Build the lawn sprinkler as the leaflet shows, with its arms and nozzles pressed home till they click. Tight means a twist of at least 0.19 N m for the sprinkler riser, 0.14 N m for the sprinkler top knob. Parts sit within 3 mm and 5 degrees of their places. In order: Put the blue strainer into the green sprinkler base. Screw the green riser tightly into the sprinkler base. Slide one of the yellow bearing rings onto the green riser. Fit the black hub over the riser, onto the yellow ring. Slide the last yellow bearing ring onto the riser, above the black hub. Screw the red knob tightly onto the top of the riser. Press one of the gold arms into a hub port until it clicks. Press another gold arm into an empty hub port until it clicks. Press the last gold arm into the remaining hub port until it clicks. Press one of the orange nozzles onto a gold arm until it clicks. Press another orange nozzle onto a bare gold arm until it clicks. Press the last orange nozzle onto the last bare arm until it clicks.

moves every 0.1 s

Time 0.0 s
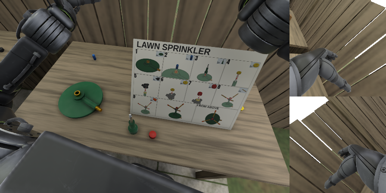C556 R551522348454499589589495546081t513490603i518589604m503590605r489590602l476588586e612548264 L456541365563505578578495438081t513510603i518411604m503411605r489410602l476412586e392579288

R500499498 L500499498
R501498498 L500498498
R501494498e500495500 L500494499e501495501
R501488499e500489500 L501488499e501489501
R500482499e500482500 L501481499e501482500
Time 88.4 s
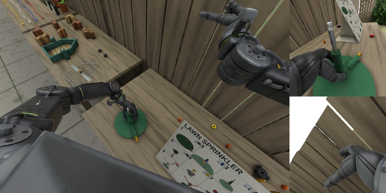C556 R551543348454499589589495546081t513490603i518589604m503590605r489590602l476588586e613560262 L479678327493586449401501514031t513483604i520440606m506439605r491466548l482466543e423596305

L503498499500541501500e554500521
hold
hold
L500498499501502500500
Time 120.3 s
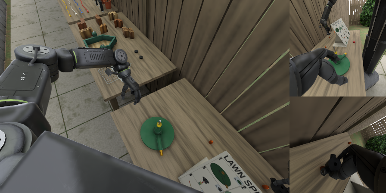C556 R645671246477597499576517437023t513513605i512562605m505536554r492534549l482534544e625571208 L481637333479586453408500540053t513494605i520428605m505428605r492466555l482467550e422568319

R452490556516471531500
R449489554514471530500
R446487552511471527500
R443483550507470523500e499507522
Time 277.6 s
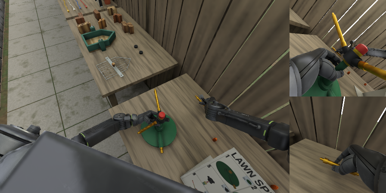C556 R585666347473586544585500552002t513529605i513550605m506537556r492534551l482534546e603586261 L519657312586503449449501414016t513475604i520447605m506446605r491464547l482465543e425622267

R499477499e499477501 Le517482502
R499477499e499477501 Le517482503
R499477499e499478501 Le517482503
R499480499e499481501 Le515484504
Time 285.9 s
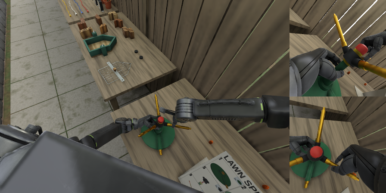C556 R535650306483593468541536584005t514527605i513552606m506537556r492535550l482534545e597567276 L519669312586504449449501414016t513475604i520447605m506446605r491464547l482465543e435624268

R495506499509511514500t500496500i500505500m500500501r500500501l500500501
R495506500509511514500t499496500i499503500m500499503r500499502l500499503
R495505500508510512500m500499504r500498503
R497503499506507508500m500500504r500498503l501500503
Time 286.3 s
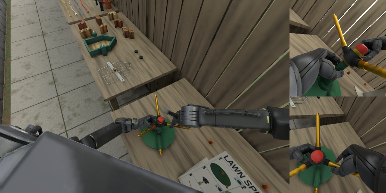C556 R533652307465592481546535582010t513523605i512555606m506536559r492533552l482533547e601572270 L519669312586504449449501414016t513475604i520447605m506446605r491464547l482465543e434624268

R498502499m500499503
Rm499500502r500500502
Rm499500502l500500501
hold
Rr500501501
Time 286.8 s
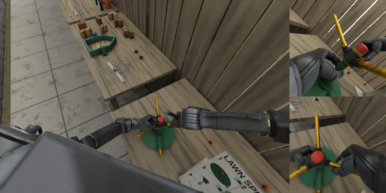C556 R533652307463591483546534582010t513523605i512555606m505536562r492533555l482533549e602574269 L519669312586504449449501414016t513475604i520447605m506446605r491464547l482465543e435624268

Rl500500501
Rt500504500i501496500r500501501
Rt500506500i501494500
R499499498i501494500
Ri500494500e498497503
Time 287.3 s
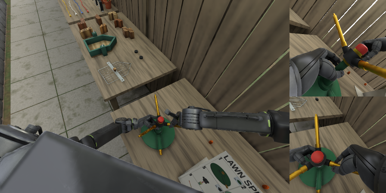C556 R533652307463591483546534582004t513527605i513551606m505536562r492534555l482533550e602574269 L519669312586504449449501414016t513475604i520447605m506446605r491464547l482465543e435624268

R499500498501499499500t500502499i500497499
Rt500510497i501491497m500500499r500500499l500500499
R499500499500500500500t501516494i503486494m500500497r500500497l500500498
Rt501514495i502488495l501500498
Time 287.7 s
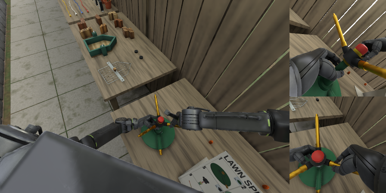C556 R533652307463591483546533582001t513529604i514548605m505537561r492534554l482533549e602573269 L519669312586504449449501414016t513475604i520447605m506446605r491464547l482465543e434624268

R499499499500500500500t501513496m500500497l501500498
R497501500t501515495i502486495m500500497r500500498l501500498
R495502501500500500500t502518493i503484493r500500498
R493503502t502519493i503483493m500500497r500500498l500500498
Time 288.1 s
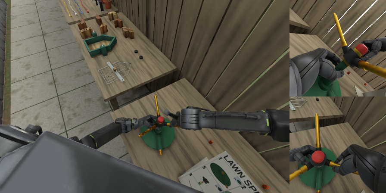C556 R532653307463592483546533582001t512529604i513548605m505537558r492534551l483533547e601573270 L519669312586504449449501414016t513475604i520447605m506446605r491464547l482465543e434624268

R491503502t503522491i504481491r500500498l500500498
R488504502t504524490i504479490m500500497r500500498
R487504503t505527488i505477488r500500498l500500498
R487504502t505526488i505476487m500500498r500501498
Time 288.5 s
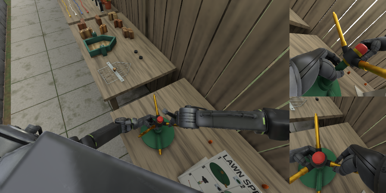C556 R531653309464592484547533582001t510529604i513548605m505537555r492534549l482534545e599574272 L518669313586504449449501414016t513475604i520447605m506447605r491464547l482465543e433624269

Rm500501498l500501498
hold
hold
Rt511525489r499501499l500501499
R494501500
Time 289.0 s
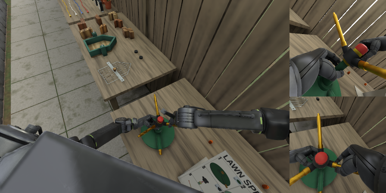C556 R530654309464592483547533582001t504530603i513548605m505538553r492535547l482535543e598574272 L518669312586504449449501414016t513475604i520447605m506447605r491464547l482465543e434624268

R498499498
R502496497
R506495495
R508494495
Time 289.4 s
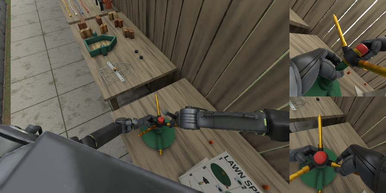C556 R532653307463591483546534582002t508529604i514548605m505538553r491535547l482535542e601574270 L519669312586503449449501414016t513475604i520447605m506447605r491464547l482465543e435624268

Rt506519493i503482492r500501500
Rt504522491i504481491
Rt502524490i503479490
R503496499t502527488i504476488
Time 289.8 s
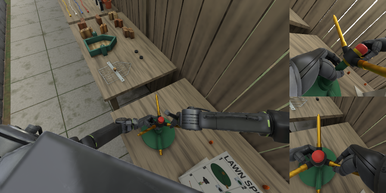C556 R533653307463591483546534582001t510528604i514546604m505538553r492536547l482535542e602574269 L519669312586504449449501414016t513475604i520447605m506447605r491464547l482465543e435624268

Ri504478489
hold
Rt501527488
Rt500525489i503480489
R502497502500495500500t499522491i503482492
R502497505500488500500t499520492i502484493e502489503
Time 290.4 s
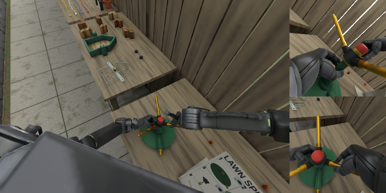C556 R533652307464592482543534584001t508529604i514546605m505538553r492536547l482535542e602573269 L519669312586504449449501414016t513475604i520447605m506447605r491464547l482465543e435624268

R502497508500482501500t499519493i502486494e501486504
R502497510501479501500t500517493e500483506
R501498511501477501500t500516494i500487494e498484507
R500498512501476500500e496486508
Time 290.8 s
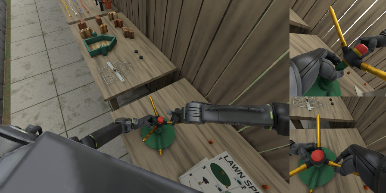C556 R534652310470591473521534592001t507529604i514546605m505538553r492536547l482535542e602568271 L519669312586504449449501414016t513475604i520447605m506447605r491464547l482465543e434624268

R499498512500477500500
R499498511500478500500t501515495
R498497510500480501500
R498497508501483501500t501515495
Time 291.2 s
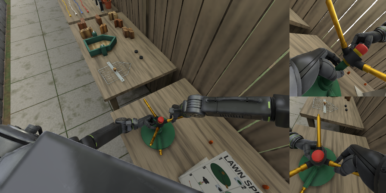C556 R533652314478591466496534594001t506529604i514546605m505538553r492536547l482535542e600564274 L519669312586504449449501414016t513475604i520447605m506447605r491464547l482465543e435624268

R499497505501489500500
R500498502
hold
hold
hold
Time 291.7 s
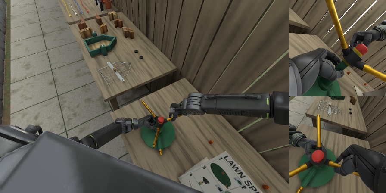C556 R533652315480592465489533594001t506529604i514546605m505538553r492536547l482535542e599563275 L519669312586504449449501414016t513475604i520447605m506446605r491464547l482465543e435624268

R501498500499500500500t500508498i501494498
R501497500498501500500t500501500i500500501
R503489503t500499500i500501500
R504481505500500500500t500499500i500501500e502485501
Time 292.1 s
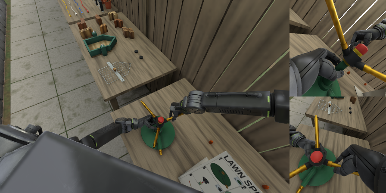C556 R534650316480591464490535593004t506527604i513549606m505538553r492536547l482535542e598562276 L519669312586504449449501414016t513475604i520447605m506447605r491464547l482465543e435624268

R505473508t501498500i500502499e504479500
R505471508t500498499e503479500
R504479506t503493500i499509500m500498503r500498502l500499503
R502489503t504493500i499509500m500499503r500497503
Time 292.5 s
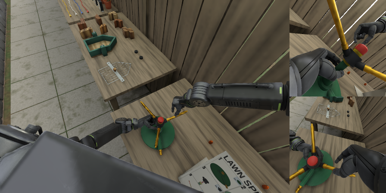C556 R536643319480591465489534593010t508523604i513553605m505537554r492535548l482535544e600556275 L519669312586504449449501414016t513475604i520447605m506447605r491464547l482465543e435624268

Rt505495500i499508500m500499506r500500504l501498505
Rt504498500r500500503l500499502
R499499499501500500500r500500502l501498503
Rm500500502r500500502l500499502
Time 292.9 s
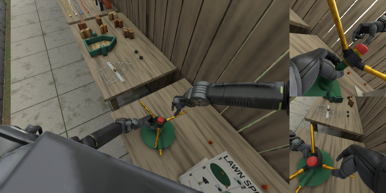C556 R536642319480592465489534594016t512519604i512559605m505536559r492534552l482533547e600555275 L519669312586504449449501414016t513475604i520447605m506447605r491464547l482465543e435624268

Rm500500502r500500502
Rl500500501
Rr500500501l500500501 Lt503482494i499511496m499510496
Rt500497501i501504501m500500504r500500501
Rt500488502i502514502m499501518
Rt500478501i504522501m498524538r500500501
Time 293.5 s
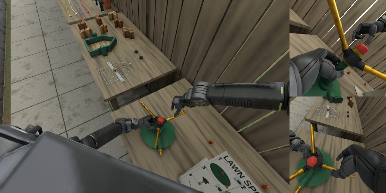C556 R536642319480592465489533594022t512515605i513565606m505535566r492534554l482532549e600555275 L519669312586504449449501414016t513475604i520447605m505446605r491464547l482465543e435624268

Rt501475498i503523498m499545539
Rt501481497i505516497m500547525r500500501l500500501
Ri504509498m502532507
Rt500496499m502516500
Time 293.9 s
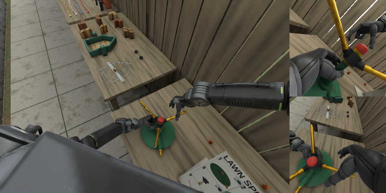C556 R536642319480592465489533594081t513490604i519588604m504582606r492534555l482532550e600555275 L519669312586504449449501414016t513475604i520447605m505446605r491464547l482465543e435624268

hold
hold
R514500499499499500500t500502501i500497501m500497500
R531502500498498499500t500508501i500492501m500490500
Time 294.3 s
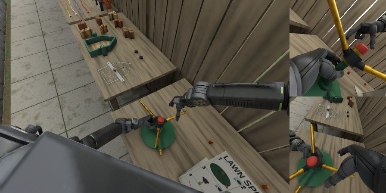C556 R537642319480591465489534593081t513490603i520589604m506588605r492534555l482532550e601555275 L519669312586504449449501414016t513475604i521447605m505446605r491464547l482465543e435624268

R550508499498495499500t500512501i500489501m500488500
R562517497498492499500t500512501i500488500m500488500
R565528492500487500500i500489500m500488500
R564537488502482500500i500488500m500488500e520523474
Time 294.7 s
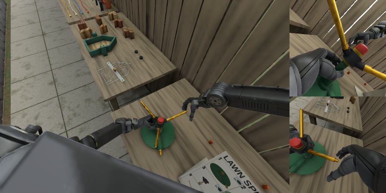C556 R556647319484591461481536591058t513503606i520574605m506573605r492534555l482532550e608557267 L519669312586504449449501414016t513475604i520447605m505446605r491464547l482465543e435624268

R558545482505477501500t500503498i500488500m500488500e517531473
R554549478508472502500t500507499i500489500m500495500
R549550474512466503500t500510500i500495500m500495500
R545548470515461504500t500511500i500497500m500497500
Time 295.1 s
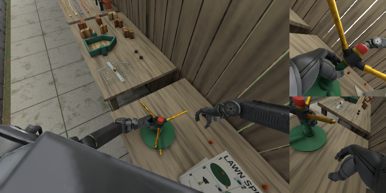C556 R576664312493593465452528583040t513510605i520561605m506563605r492534555l482532550e614569256 L519669312586504449449501414016t513475604i521447605m505446605r491464547l482465543e434624268

R539540468517458504500t500502500i500498500
R533530468519457505500t500506499i500495499m500495499r500500499l501501499
R527518470519458505500t500503500i500499500m500499500r500499500l501500500
R522508473519460504500t500505500i500499500m500498500
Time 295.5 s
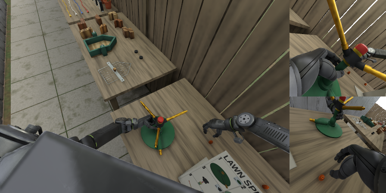C556 R589676302500599483416509554029t513517604i520558605m506559605r492534555l482533550e616583243 L519669312586504449449501414016t513475604i521447605m505446605r491464547l482465543e434624268

R515502479516468503500t500509498i500497499m500497499r500500499l500500499e503506485
R509499485511476502500t500501500i500501500m500501500r500500501l500501500e502502492
R505499491507486501500r500500501
R502499495503492500500r500500501l500500501
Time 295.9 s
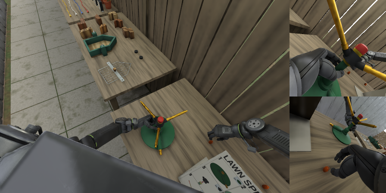C556 R593676297500600499403500525026t513520604i520559605m506559605r492534555l482533550e617585238 L519669312586504449449501414016t513475604i521447605m505447605r491464547l482465543e434624268

hold
hold
hold
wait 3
R498498500
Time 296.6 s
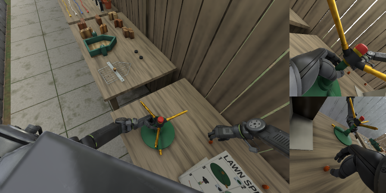C556 R594676296500600500402500522028t513519604i520559605m506560605r492534556l482533550e617585238 L519669312586504449449501414016t513475604i521447605m505447605r491464547l482465543e434624268

hold
hold
hold
R499508498501500500500
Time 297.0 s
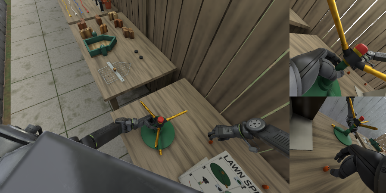C556 R594676297500600500402500522028t513519604i520559605m506560605r492534556l482533550e617584238 L519669312586504449449501414016t513475604i521447605m505447605r491464547l482465543e434624268

R498517498
R498524498
R498524499500499500500t500503500i500498500m500498500
R499520500t500505500i500496500m500496500
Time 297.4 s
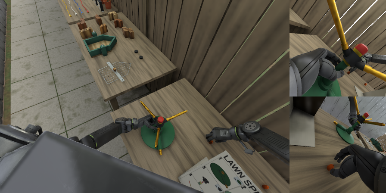C556 R593684296499600500402499522026t513520604i520559605m506559605r492534556l482533550e613590240 L519669312586504449449501414016t513475604i521447605m505447605r491464547l482465543e434624268

R499516499t500505500i500495500m500496500
R499509499t500505500i500495500m500496500
Rt500504500i500495500m500496500
Rt499504500i500495500m500496500
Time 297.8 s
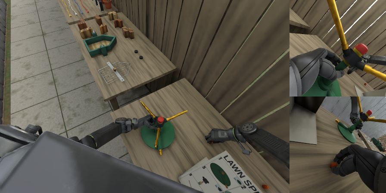C556 R593688296499600500402499521015t513526605i520552605m506554605r492534556l482533550e610593242 L519669312586504449449501414016t513475604i521447605m505447605r491464547l482465543e434624268

Rt499504500i500495500m500495500
Rt500504500m500495500
Rt500499500i500501500m500495500
Rt501504498i500498499m500499499
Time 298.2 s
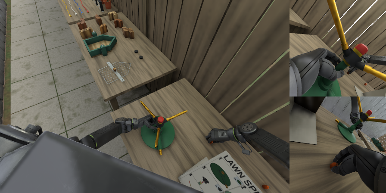C556 R594688296500600500402500521012t512526605i520551606m506550606r492534556l482533550e611593242 L519669312586504449449501414016t513475604i521447605m505447605r491464547l482465543e434624268

Rt501510497i499496498m499498498r500500498l500500498
hold
R499498499t501508498r500500497l501500498
R499491500t501507498i500496499m500497499l501500498
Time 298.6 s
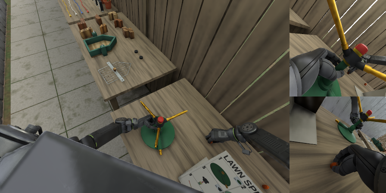C556 R594687296500600500402500521010t512528604i520550605m505551605r492534553l482533548e611593241 L519669312586504449449501414016t513475604i521447605m505447605r491464547l482465543e434624268

R499482501500502500500i500495499r500500498
R499470505497507502500r500500498l500500498e513481497
R496463510494515504500t501507498r500500498l500500498e514479498
R486461521495528504500r500500498e515477495
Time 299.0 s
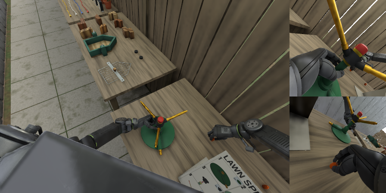C556 R593678299497600496405498532009t512529604i521550605m505550605r492533551l482533546e615587240 L519669312586504449449501414016t513475604i521447605m505447605r491464547l482465543e434624268

R473464531498539504500t501509497i498495498m500496498r500500498l500500498e513479494
R458472540502544507500i498494498r500501498e506487501
R450478545505545512500l500501498e499494510
R448477545506543520500r500501499e495502511
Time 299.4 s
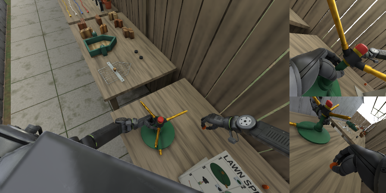C556 R579669313487599501434490575009t512529604i520550605m505550605r492534549l482534544e618582240 L519669312586504449449501414016t513475604i521447605m505447605r491464547l482465543e434624268

R451470539506541527500r500501499e495509503
R461457525506538534500
R473447509503535539500
R486441495494527541500r499501499l500501499
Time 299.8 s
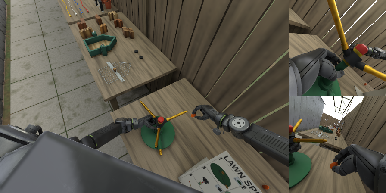C556 R566653321453586519482470594009t512529604i520550605m505550605r492535548l482534543e618584236 L519669312586504449449501414016t513475604i521447605m505447605r491464547l482465543e434624268

R493443488483518542500
R495457492471506538500e508484497
R494473499463497533500
R496488510462491526500e491497537
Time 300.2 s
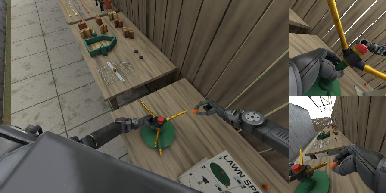C556 R563639319421561497497500600009t512529604i520550605m505550605r491536547l482535543e620580233 L519669312586504449449501414016t513475604i521447605m505447605r491464547l482465543e434624268

R497497517466489521500
R493502515476491514500
R489504508486494508500
R488504502e490509511
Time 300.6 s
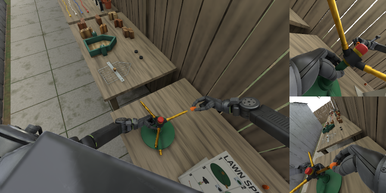C556 R560639323413543475485526595009t512529604i520550605m505550605r491536547l482535543e615583245 L519669312586504449449501414016t513475604i521447605m505447605r491464547l482465543e434624268

R492503500498499501500e494509504
R495501499499500500500
hold
hold
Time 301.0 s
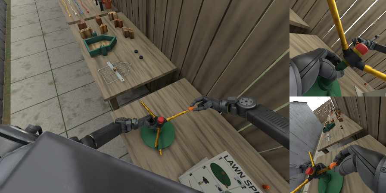C556 R559639323413542474484527595009t512529604i520550605m505550605r491536547l482535543e614584246 L519668312586504449449501414016t513475604i521447605m505447605r491464547l482465543e434624268

hold
R499500499
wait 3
R497500498503504498500
R496500496505507496500
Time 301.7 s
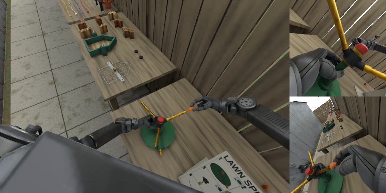C556 R559640323413543475486526595009t512529604i520550605m505550605r491536547l482535543e614584245 L519668312586504449449501414016t513475604i521447605m505447605r491464547l482465543e434624268

R496500495504507496500
hold
R497500498
R497501499
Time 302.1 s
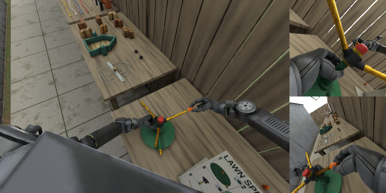C556 R558640322414547482492523597009t512529604i520550605m505550605r491536547l482535543e616584243 L519668312586504449449501414016t513475604i521447605m505447605r491464547l482465543e434624268

R496501498
R496501498
R496500498
R496500499
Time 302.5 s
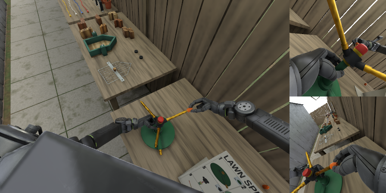C556 R557641322414547482492523597009t512529604i520550605m505550605r491536547l482535543e615584243 L519668312586504449449501414016t513475604i521447605m505447605r491464547l482465543e434624268

hold
hold
hold
R496501498t502514495i498491496m500494497l500500501
R494502497t502520493i498488495m500491496
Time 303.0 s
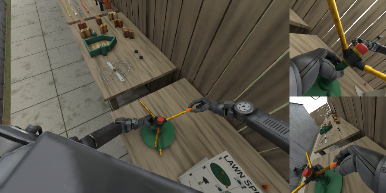C556 R557641322414547482492523597008t512529604i519549605m505550605r491536547l482535543e615584243 L519668312586504449449501414016t513475604i521447605m505447605r491464547l482465543e434624268

R492502497t503520492
R490503496
R489503496m499490495l500500499
R488504496
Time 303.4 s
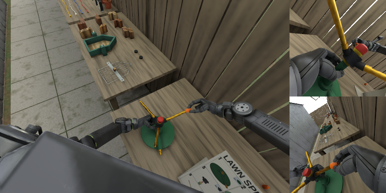C556 R555642322413547482493523597007t510530603i520549605m505551605r491536547l481535543e615584243 L518669312586504449449501414016t513475604i521447605m505447605r491464547l482465543e433624268

R487504496
R485505495500499500500
R485504495
R485505494t505520492i498490497
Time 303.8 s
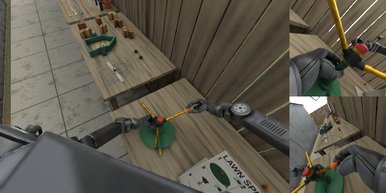C556 R554642322413547483493523597007t510530603i520549605m505551604r491536547l481535542e614585243 L518669312586504449449501414016t513475604i521447605m505447605r491464547l482465543e433623268

R485505494
R486504495
R490502496
R495499498
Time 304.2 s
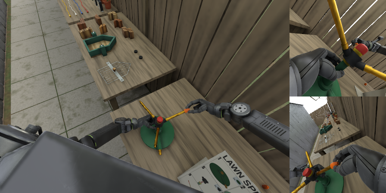C556 R553642321413547483493523597007t510531603i521549605m505551605r491536547l481535542e614585243 L518669312586504449449501414016t513475604i521447605m505447605r491464547l482465543e433623268

R499498499
R501497500
R502497500
hold
